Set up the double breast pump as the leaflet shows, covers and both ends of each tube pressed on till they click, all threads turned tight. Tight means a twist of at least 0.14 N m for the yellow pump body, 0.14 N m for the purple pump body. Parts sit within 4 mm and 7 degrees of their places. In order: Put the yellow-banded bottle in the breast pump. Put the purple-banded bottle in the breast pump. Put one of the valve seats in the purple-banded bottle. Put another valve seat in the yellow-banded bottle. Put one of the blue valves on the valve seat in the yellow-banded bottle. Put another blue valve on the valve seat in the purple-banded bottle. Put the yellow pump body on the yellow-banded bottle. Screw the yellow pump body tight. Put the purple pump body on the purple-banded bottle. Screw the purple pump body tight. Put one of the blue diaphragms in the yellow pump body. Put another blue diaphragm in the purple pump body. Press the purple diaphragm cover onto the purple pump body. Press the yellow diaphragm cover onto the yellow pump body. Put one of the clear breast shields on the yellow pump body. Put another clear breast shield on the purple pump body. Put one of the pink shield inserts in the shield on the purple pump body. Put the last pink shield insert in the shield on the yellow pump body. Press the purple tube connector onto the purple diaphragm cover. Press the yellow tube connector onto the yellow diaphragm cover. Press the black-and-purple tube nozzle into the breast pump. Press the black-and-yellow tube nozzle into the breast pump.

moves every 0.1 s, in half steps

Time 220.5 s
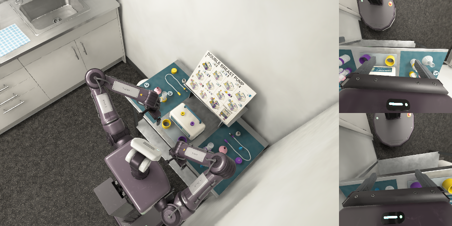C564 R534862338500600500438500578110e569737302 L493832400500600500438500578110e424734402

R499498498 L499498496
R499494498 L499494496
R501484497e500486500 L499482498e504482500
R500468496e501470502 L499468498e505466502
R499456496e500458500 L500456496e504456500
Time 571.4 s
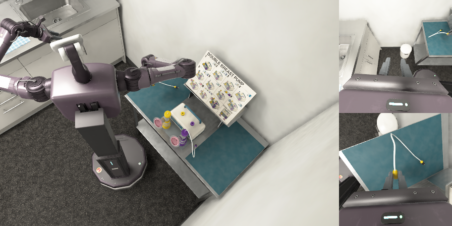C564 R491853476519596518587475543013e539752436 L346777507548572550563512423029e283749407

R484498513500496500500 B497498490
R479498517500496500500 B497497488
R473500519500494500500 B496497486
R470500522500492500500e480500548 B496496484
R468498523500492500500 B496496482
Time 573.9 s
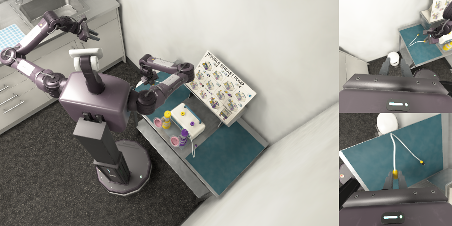C564 R491853477519597518587475543013e537757434 L404777510562572531533512406029e311749438

R490498506 B498499493
R493498503501498502500 B499499495
hold
R501498497500500500500 B500500499
R500500500 B499499498
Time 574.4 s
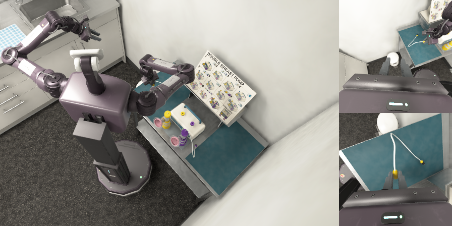C564 R491853476519597518587475543013e538757432 L407777510563572530531512406029e312749439

R493500503 B499498496
R487498505502498499500 B499498493
R484498508502496499500 B499498491
R479498512500494500500 B498497489
R474498516500494500500 B498495487
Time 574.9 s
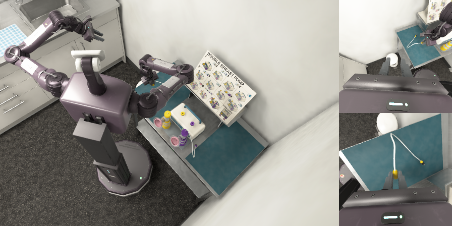C564 R491853477520596518587474543013e537757432 L411777509563572528529512405029e315749441

R470500518501494502500 B497495485
R469500519501494502500 B497495484
R464498518500492500500 B497494482
R459498522500492500500 B497493481
R458500525500492500500 B497493480
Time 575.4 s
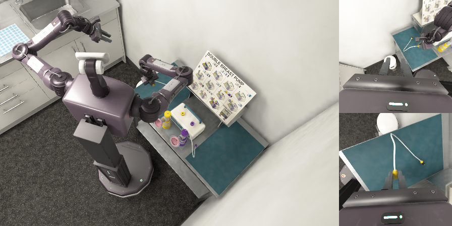C564 R491853477519597518587475543013e536758429 L425777508565572523522512403029e323749446

R458498525500490500500 B497494479
R456498526503490501500 B496493478
R453498527503492501500 B496493477
R452498525500490500500 B496493477
R453498527500490500500 B496493477
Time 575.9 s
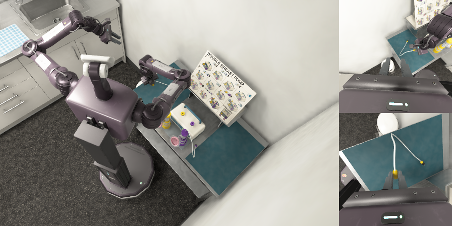C564 R491853477519597518587475543013e533759424 L440777504567572518513512402029e333749452

R453498527502490499500 B496492477
R453498527502490499500 B496492477
R454498526501490502500 B496493478
R458498525501492502500 B497493479
R457498523500492500500 B497493479
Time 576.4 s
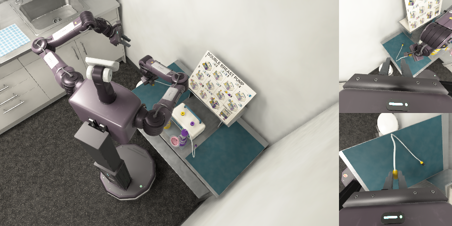C564 R491853477519597518587475543013e529760419 L454777500568572512505512401029e344749457

R459498522500492500500 B497494480
R463498521502492499500 B497494482
R466498518502494499500 B497495484
R469498514500494500500 B497495485
R473498513500494500500 B498496486
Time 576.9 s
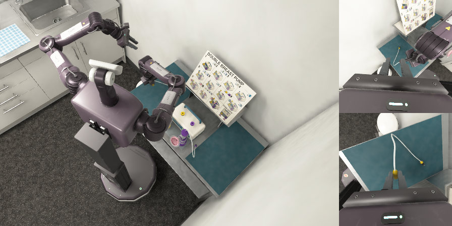C564 R491853477519596518586475543013e525760414 L465777496569572508498512401029e353749461

R476498511 B498496489
R482498509501496502500 B498497491
R488498507 B499498493
R491498504500498500500 B500499495
B500499497
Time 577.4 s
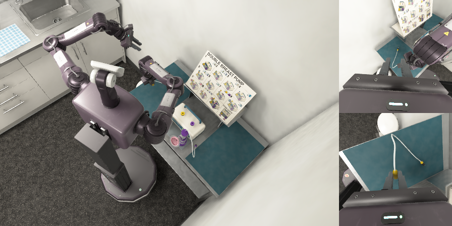C564 R490853477519597518587475543013e523761412 L471777494569572505495512401029e357749462

hold
R500498496
hold
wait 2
R505486485503494507500
R511472472505488518500
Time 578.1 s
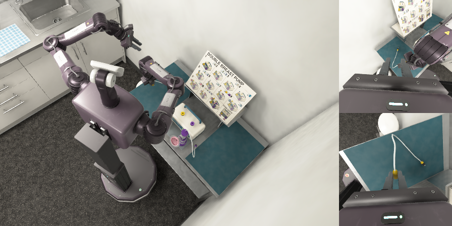C564 R490853477518597518586476544013e526760411 L471777494569572505495512401029e358749462

R517468457508482525500
R522470446508480527500
R522472442509480529500
R520474441509478529500
R518476441511478528500
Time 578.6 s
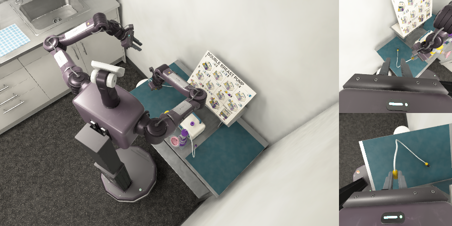C564 R496845464491596526581492557013e554758392 L471777494569572505495512401029e358749462

R519476443511480528500
R522476440513480527500
R524478439513480527500
R524478439515480527500
R524478439515480527500
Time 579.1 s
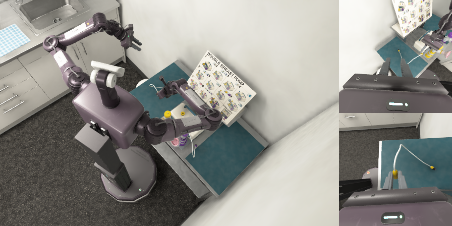C564 R502838447459585533567504574013e569759362 L471777494569572505495512401029e358749462

R524478439515482527500
R524478441516482526500
R524478439517482528500
R524478439517482528500
R524480439518484525500
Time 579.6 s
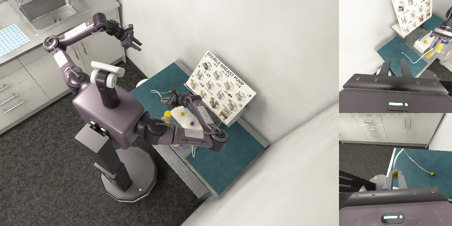C564 R509832430433565536552507585013e572758336 L471777494569572505495512401029e358750462

R524480439518484525500
R524480439519484527500
R524482439519486527500
R521488444518488523500
R519494454516490519500
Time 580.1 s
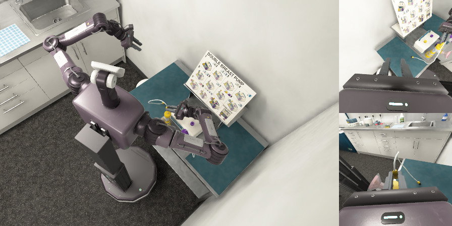C564 R516827414416541535539501592013e569757321 L471777494569572505495512401029e358750462

R511498472510492513500
R502502489
hold
R497500497500500500500
hold
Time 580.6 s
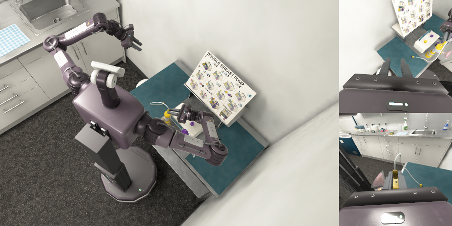C564 R518828411412534534536500593013e569757321 L471777494569572505495512401029e358750462

hold
hold
hold
hold
hold
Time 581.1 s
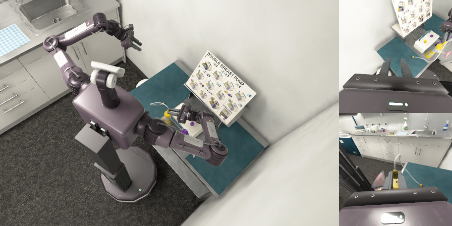C564 R518828410412534534536500593013e569757321 L471777494569572505495512401029e358750462

hold
hold
hold
R498506501
R498514501
R497516499
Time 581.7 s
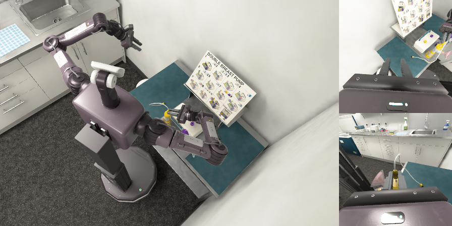C564 R518830411412534534536500593013e569758322 L471777494569572505495512401029e358750462

R497514499
R497514499
R499514498
R499516498
R499520498
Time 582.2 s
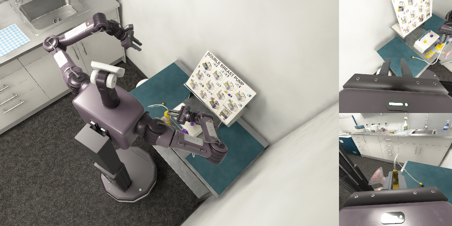C564 R517833411412533534536499593013e570759324 L471777493569572505495512401029e358749462

R501528497498500494500
R500538496496500489500
R502542495493502488500
R502540495
R502540495492502490500
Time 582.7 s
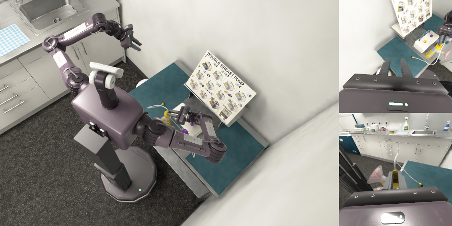C564 R517835411412533534535498594013e570760326 L471777493569572505495512401029e358749463

hold
R502526495493502492500
R502514495494504496500
R500506496497502497500
R500500494499502498500
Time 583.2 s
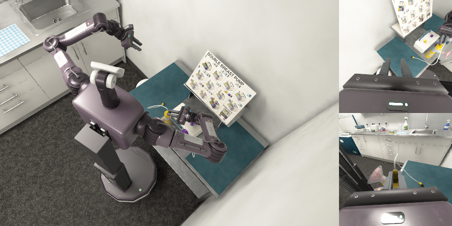C564 R518835411412533534535499594013e570760325 L471777494569572505495512401029e358750463

R500498494
hold
R497498497
hold
hold
hold
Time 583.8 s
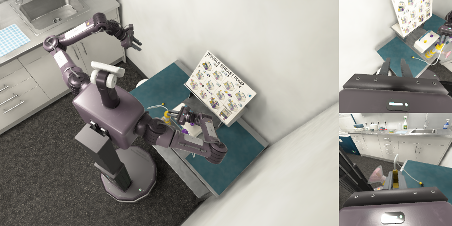C564 R518835411412534534536499593013e570760324 L471777494569572505495512401029e358750462

hold
R500498500
hold
R499498498
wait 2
R499496498
R500494500
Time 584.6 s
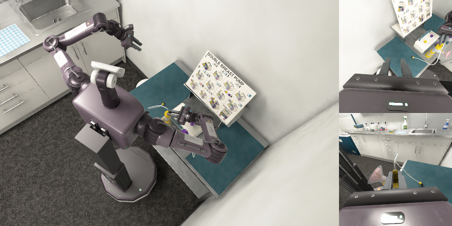C564 R518835411412534534536499593013e570760324 L471777494569572505495512401029e358750462

R500496500500504500500
R499498498500508500500
R499500498502508499500
R499502498502504499516
hold
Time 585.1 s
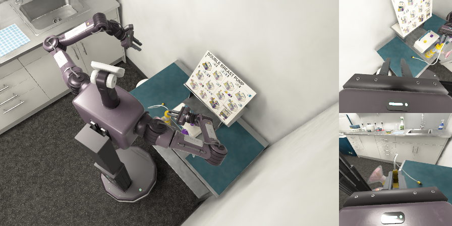C564 R518834411414534538540499591013e569759322 L471777493569572505495512401029e358750462

hold
R499500498
hold
hold
R502498495
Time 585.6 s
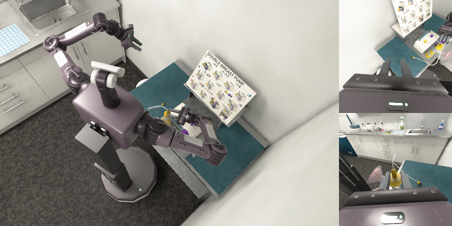C564 R518835411414534538540499591029e569759322 L471777494569572505495512401029e358750462

R519492488496500500500
R536486482489504500500
R537486485478510498500
R531492490466514496500
R524494495461516494500
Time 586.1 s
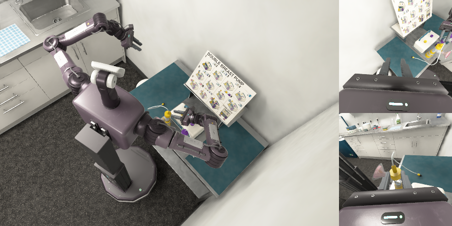C564 R526832408417542538547513588029e568756318 L471777494569572505495512401029e358750462

R523494498461518494510
R524494501461520494500
R525492503462522496500
R525492503464524495500
R525494503465524492500
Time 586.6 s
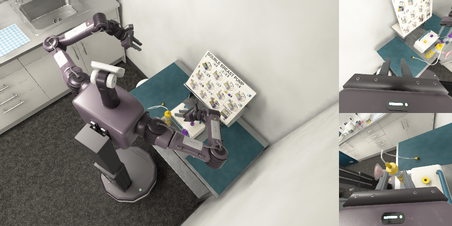C564 R533831409427559535564539566039e568754317 L471777494569572505495512401029e358750462

R525494503465526492500
R524494506467528493500
R525496503467528493500
R527498502469528493500
R527500502469530493500e507492517
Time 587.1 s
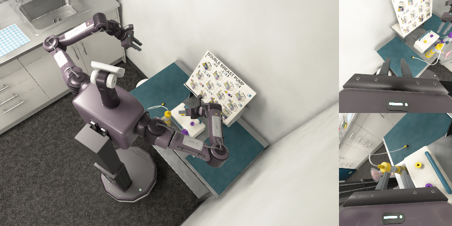C564 R541830411441575531580550532039e569753318 L471777494569572505495512401029e358750462

R527500502471532492500
R528500500473532491500
R527502498473532491500
R528504500473534491500
R528504500475534490500
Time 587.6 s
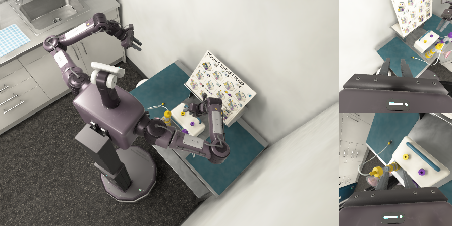C564 R548830411455585526588548496039e570751322 L471777494569572505495512401029e358750462

R530504499477534490500
R527504498479536489500
R523504498483532489500
R518504497488524492500
R510500498493514494500
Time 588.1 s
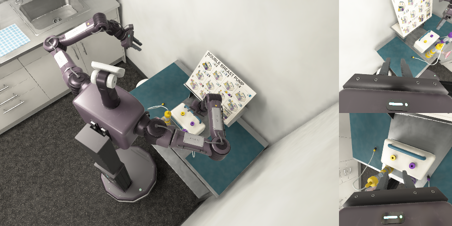C564 R557832411471594520584535457039e571751325 L471777494569572505495512401029e358750462

R501498497
hold
hold
B500500499
B500497490
B499492473
